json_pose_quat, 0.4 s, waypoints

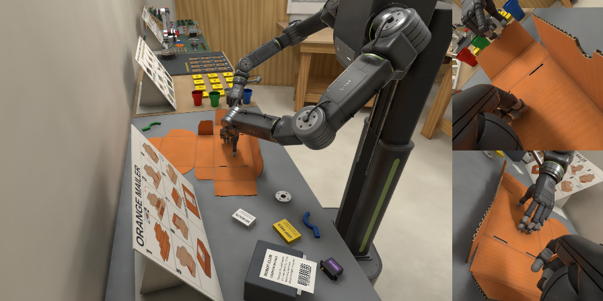R 459 -212 857, 4 11 -99, 35 93 12, 27, tips 13 13 90, 13 68 92, 6 37 62, -8 34 55, -18 33 50. L 482 10 815, 2 0 -100, -14 99 -1, 81, tips 13 10 103, 18 -89 104, 3 -89 106, -11 -90 102, -24 -88 86. Base. Camera 497 975 1463, 1 -82 -57, -100 -1 -1
{"right": {"position": [0.459, -0.212, 0.857], "rotation": [0.013, 0.177, 0.983, 0.057], "gripper": 0.027, "thumb": [0.013, 0.013, 0.090], "index": [0.013, 0.068, 0.092], "middle": [0.006, 0.037, 0.062], "ring": [-0.008, 0.034, 0.055], "little": [-0.018, 0.033, 0.050]}, "left": {"position": [0.482, 0.010, 0.815], "rotation": [0.008, -0.068, 0.998, -0.002], "gripper": 0.081, "thumb": [0.013, 0.010, 0.103], "index": [0.018, -0.089, 0.104], "middle": [0.003, -0.089, 0.106], "ring": [-0.011, -0.090, 0.102], "little": [-0.024, -0.088, 0.086]}, "base": [0.000, 0.000, 0.000]}

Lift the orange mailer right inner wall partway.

{"right": {"position": [0.458, -0.165, 0.873], "rotation": [0.010, 0.178, 0.982, 0.059], "gripper": 0.026, "thumb": [0.015, 0.013, 0.089], "index": [0.013, 0.067, 0.091], "middle": [0.005, 0.037, 0.062], "little": [-0.017, 0.032, 0.050]}, "left": {"position": [0.481, 0.011, 0.802], "rotation": [0.000, -0.068, 0.997, 0.022], "thumb": [0.014, 0.011, 0.103], "middle": [0.001, -0.099, 0.105]}}
